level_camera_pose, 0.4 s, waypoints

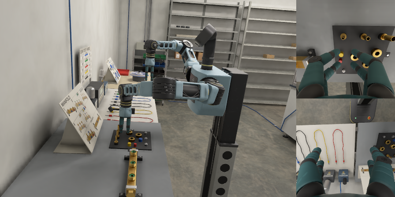R 28 340 1577, 0 100 0, 0 0 -100, 112, tips 19 -66 131, 19 66 131, -19 66 131, -19 -66 131. L -90 543 1144, 0 100 0, -2 0 100, 25, tips 19 21 131, 19 -21 131, -19 -20 131, -19 20 131. Base. Camera 639, 2 30 95, 100 -7 0
R507585644500600500500500400112t500500500i500500500m500500500r500500500 L477636536500600500498500600025t500500500i500500500m500500500r500500500 B500500500

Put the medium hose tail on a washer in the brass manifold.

L471639552500600500498500600026m500500501r500501501
